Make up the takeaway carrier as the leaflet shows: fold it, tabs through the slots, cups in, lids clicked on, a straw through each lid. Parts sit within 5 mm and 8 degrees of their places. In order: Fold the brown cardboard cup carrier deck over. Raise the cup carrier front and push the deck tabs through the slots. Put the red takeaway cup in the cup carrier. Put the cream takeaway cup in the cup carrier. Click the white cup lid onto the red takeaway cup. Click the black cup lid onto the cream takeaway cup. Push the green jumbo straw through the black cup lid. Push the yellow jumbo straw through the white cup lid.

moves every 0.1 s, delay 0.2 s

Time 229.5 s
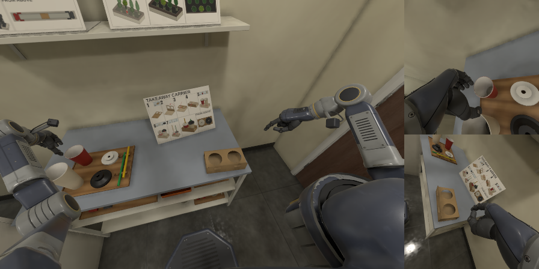C548 R588612348500600500416500554000t533578595i529610622m506540564r490537559l478537555e618589266 L335632349501600499566499424058t515490624i521417625m504417625r488416622l472413609e400603273

L496503513501498501500
hold
R500500498
hold
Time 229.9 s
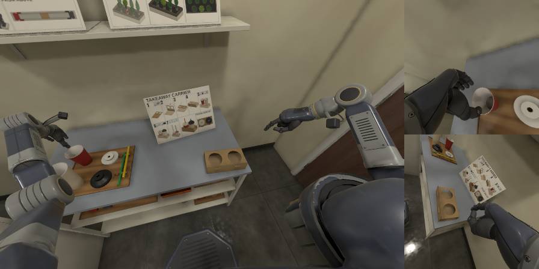C548 R588612348500600500416500554000t533578595i529610622m506540564r490537559l478537555e618589266 L333634356500600500568499427058t515490624i521417625m504417625r488416622l472413609e399596277

hold
hold
R500499499 L501499499
hold
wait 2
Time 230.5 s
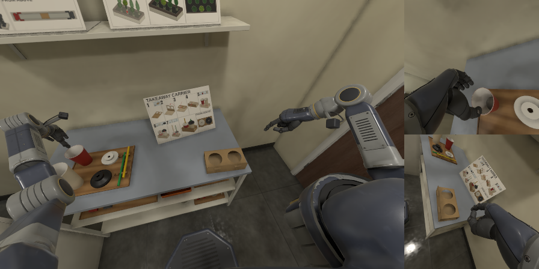C548 R588612348500600500416500554000t533578595i529610622m506540564r490537559l478537555e618589266 L333634356500600500568500427058t515490624i521417625m504417625r488416622l472413609e399597277

Lt500502501i500497500m500499500
Lt500513500i501485497m500491499r500497500
Lt500528496i501469491m500478496r500485498l499492498
L501499498t500537487i500462484m500463488r500471493l499482492
Lt500531483i500474487m501466485r500463486l498472484
Lt499518486i500485490m501480489l499474481
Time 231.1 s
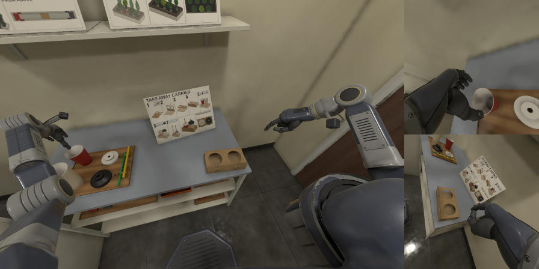C548 R588612348500600500416500554000t533578595i529610622m506540564r490537559l478537555e618589266 L333634356500600500568500427096t515511623i521392620m503400623r488405621l472408608e399597277

Lt500507492m500490493
Lr500493495l500494493
Ll499496495
L499505499t500494506i500508507m500508507r500508507l501509508
